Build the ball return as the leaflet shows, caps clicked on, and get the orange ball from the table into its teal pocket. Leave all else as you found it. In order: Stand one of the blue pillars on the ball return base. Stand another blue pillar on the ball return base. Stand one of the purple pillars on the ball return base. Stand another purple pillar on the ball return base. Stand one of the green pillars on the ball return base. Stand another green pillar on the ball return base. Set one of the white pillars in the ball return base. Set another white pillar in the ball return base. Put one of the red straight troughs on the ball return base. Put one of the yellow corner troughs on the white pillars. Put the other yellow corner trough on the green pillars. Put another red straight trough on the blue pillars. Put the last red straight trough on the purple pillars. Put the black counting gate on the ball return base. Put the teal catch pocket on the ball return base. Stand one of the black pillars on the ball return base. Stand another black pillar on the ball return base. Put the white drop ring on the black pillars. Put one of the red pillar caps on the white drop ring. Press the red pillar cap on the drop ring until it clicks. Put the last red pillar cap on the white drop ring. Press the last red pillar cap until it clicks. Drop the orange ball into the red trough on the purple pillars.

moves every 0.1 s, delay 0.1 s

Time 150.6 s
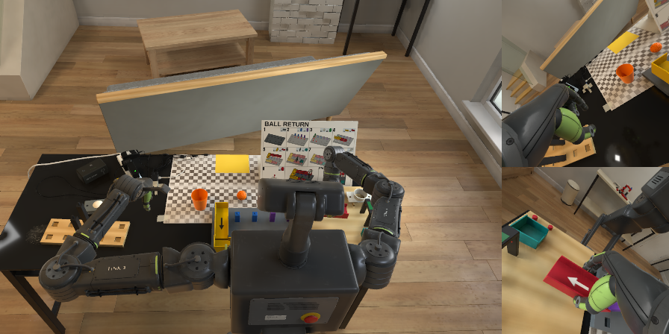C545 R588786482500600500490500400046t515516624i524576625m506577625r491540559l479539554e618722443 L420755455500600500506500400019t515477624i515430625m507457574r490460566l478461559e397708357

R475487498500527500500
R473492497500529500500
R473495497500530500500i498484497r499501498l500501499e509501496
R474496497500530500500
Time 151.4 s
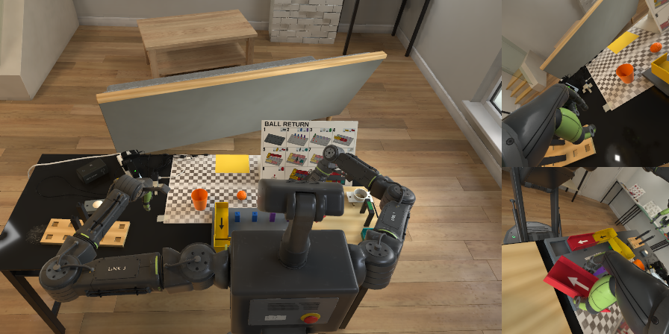C545 R565780480501600499419500442046t515516624i524577625m506577625r490542556l478542551e625723439 L420755455500600500506500400019t515477624i515430625m507457574r490460566l478461559e397708357

R473497497501530500500e512498493
R473497497501530500500e510498494
R474497497500530500500e507498496
R473496497501530500500e505495498
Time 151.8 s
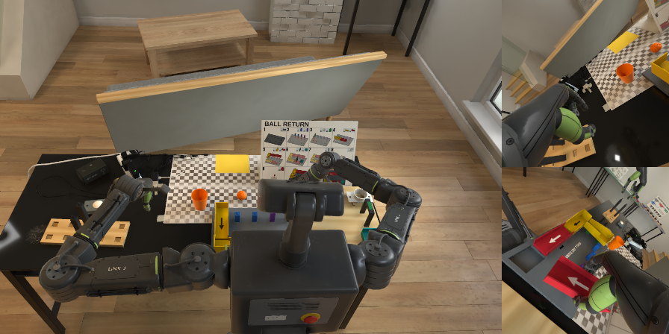C545 R553779479501600499402501482046t515516624i524577625m506577625r490543556l478542551e629723436 L420755455500600500506500400019t515477624i515430625m507457574r490460566l478461559e397708357

R474496497501530500500e501493501
R474496498501530500500e498492503
R473496498501530500500e493492506
R473496497501530500500e489494508
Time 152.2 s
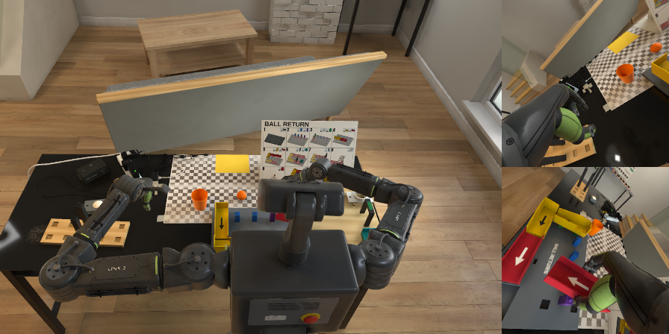C545 R541777479501600499403501526046t515516624i524577625m506577625r490543556l478542551e630720436 L420755455500600500506500400019t515477624i515430625m507457574r490460566l478461559e397708357

R473496497500530500500
R473496497500530500500
R474496497501530500500
R474496497502531501500
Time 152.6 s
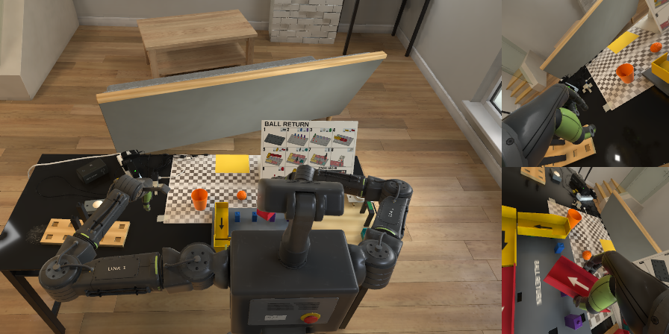C545 R529776478500600498423501564046t515516624i524577625m506577625r490543556l478542551e623719441 L420755455500600500506500400019t515477624i515430625m507457574r490460566l478461559e397708358

R473495497501531501500
R473495497501530500500
R473495497501530499500
R475497497501528500500
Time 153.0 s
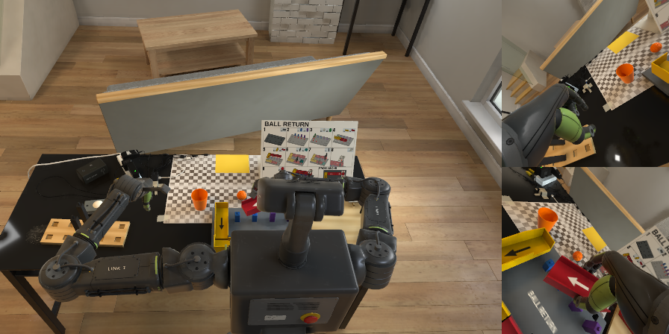C545 R517775477499600499459500591046t515516624i524577625m506577625r490543556l478542551e608723446 L420755455500600500506500400019t515477624i515430625m507457574r490460566l478461559e397708358

R478501497501525500500e457504505
R484507497500519500500
R490514498500512500500
R496516498500506500500
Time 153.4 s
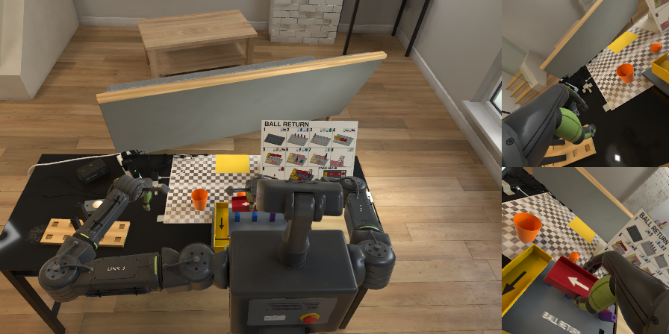C545 R508777476498600500490500600046t515516624i524577625m506577625r490543556l478542551e590726449 L420755455500600500506500400019t515477624i515430625m507457574r490460566l478461559e397708358

R499511499
R501505499
R501501499501500500500
hold
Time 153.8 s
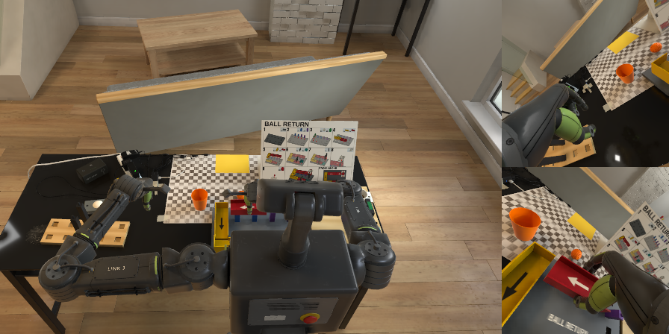C545 R507781476498600500494500600046t515516624i524577625m506577625r490543556l478542551e587729448 L420755455500600500506500400019t515477624i515430625m507457574r490460566l478461559e397708358

hold
R498504499
R496508500500499500500
R496508500501499500500
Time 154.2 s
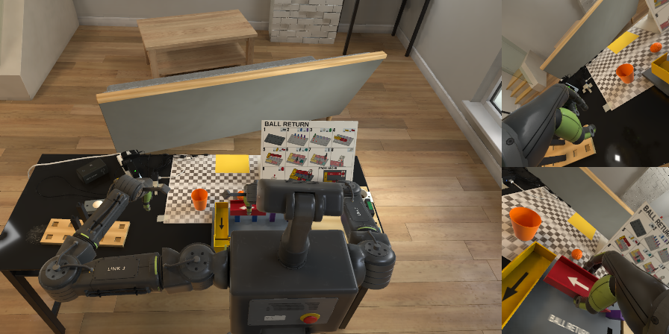C545 R506783476498600500494500600046t515516624i524577625m506577625r490543556l478542551e587730448 L420755455500600500506500400019t515477624i515430625m507457574r490460566l478461559e397708358

R498506500
R500504499
R501502499500500501500
R501501499
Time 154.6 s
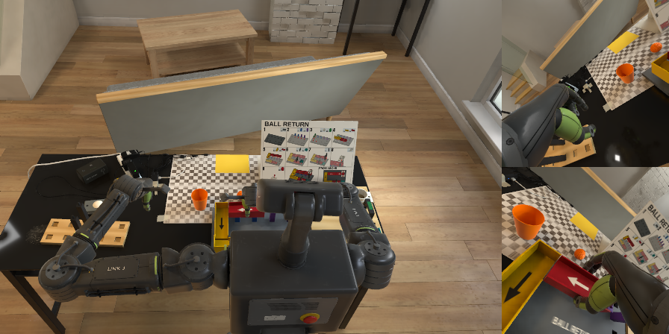C545 R505786476498600501493499600046t515516624i524577625m506577625r490543556l478542551e585732447 L420755455500600500506500400019t515477624i515430625m507457574r490460566l478461559e397708358

R501502499
R501502500
R501502500
R501502499
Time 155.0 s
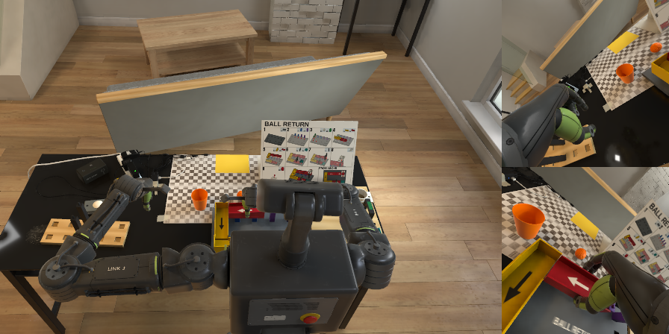C545 R505787477498600501493499600046t515516624i524577625m506577625r490543556l478542551e586732447 L420755455500600500506500400019t515477624i515430625m507457574r490460566l478461559e397708358

R501503499
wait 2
R501500499t502525495i499488498m500488497
Rt500509499i500496499m500496499
Rt500499500i500501500m500501500
Rt500497500i500503500m500503500
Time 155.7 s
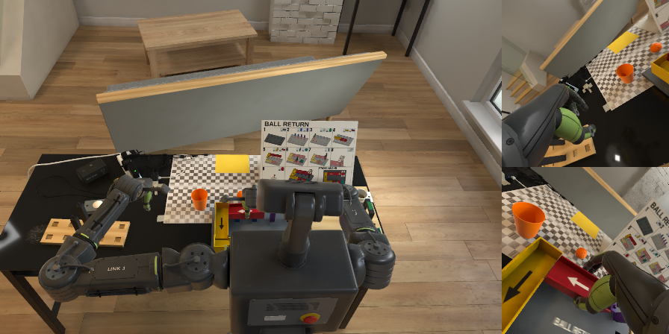C545 R505788477498600501493499600047t515515624i524577625m506577625r490543556l478542551e586733447 L420755455500600500506500400019t515477624i515430625m507457574r490460566l478461559e397708358

Rt500495500i500505500m500505500
Rt500492500i500509500m500509500r500498504l500498504
Rt500495500i500506500m500506500r500499504l500499503
Rt500498500i500502500m500502500r500498507l501498506
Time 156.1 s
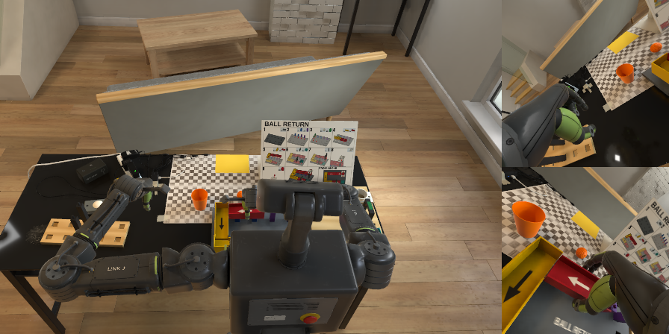C545 R505788476498600501493499600061t515508625i524585625m506584625r490542558l478541553e586733447 L420755455500600500506500400019t515477624i515430625m507457574r490460566l478461559e397708358

R501496499t500501500r500500504
R501486499r500500504l500500503
R502475500r500500502l500500502e501485505
R509468504r500500502l500500502
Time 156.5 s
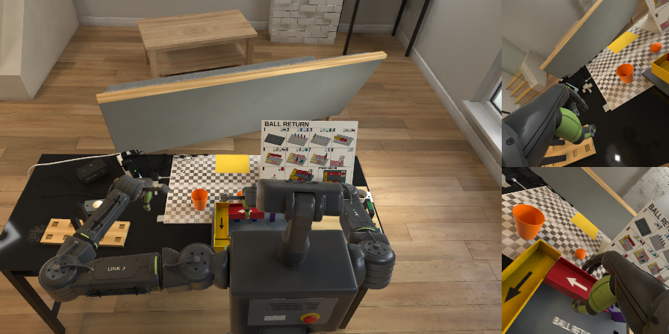C545 R505785476498600501493499600062t515508624i524585625m506585625r490541563l478540557e586732447 L420755455500600500506500400019t515477624i515430625m507457574r490460566l478461559e397708358

R519469510
R536484518r500499501
R550499526499500499500r500499501
R557507529e547496493
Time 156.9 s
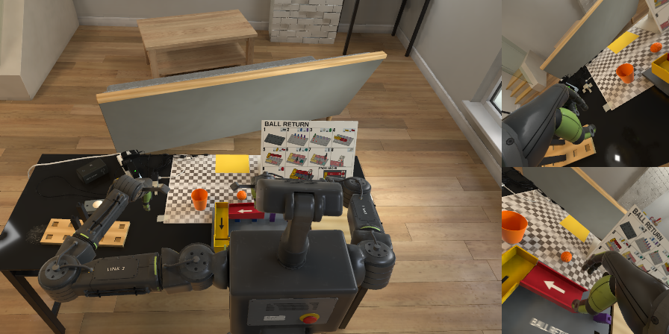C545 R516776482498600501493499600062t515508624i524585625m506585625r490541565l478539559e594726448 L420755455500600500506500400019t515477624i515430625m507457574r490460566l478461559e397708358

R557507530e547495490
R557507529e543496488
R557508529e540497486
R556507529e534497486
